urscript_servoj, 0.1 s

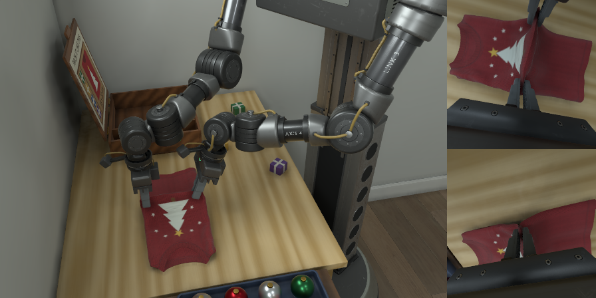R joints 25 -11 -7 56 34 -80 7, 550 -162 827, 1 2 -100, -50 -86 -2, 8. L joints 19 -4 -62 72 -5 -67 38, 432 -94 830, 33 -16 -93, -50 -86 -3, 8. Torso joints 944. Base. Camera 953 630 1610, -53 -62 -58, -75 67 -2
servoj([0.4418, -0.1851, -0.1236, 0.9818, 0.5965, -1.4038, 0.1263]) # right
rq_move(237) # right
servoj([0.3375, -0.0755, -1.0842, 1.2574, -0.0900, -1.1724, 0.6630]) # left
rq_move(237) # left
set_torso([0.944])
set_base([0.000, 0.000, 0.0000])

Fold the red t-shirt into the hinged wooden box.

servoj([0.4256, -0.1700, -0.1534, 1.0726, 0.6273, -1.4787, 0.1094]) # right
rq_move(240) # right
servoj([0.3372, -0.0681, -1.0782, 1.3265, -0.0942, -1.2372, 0.6601]) # left
rq_move(238) # left
set_base([0.000, 0.000, 0.0005])
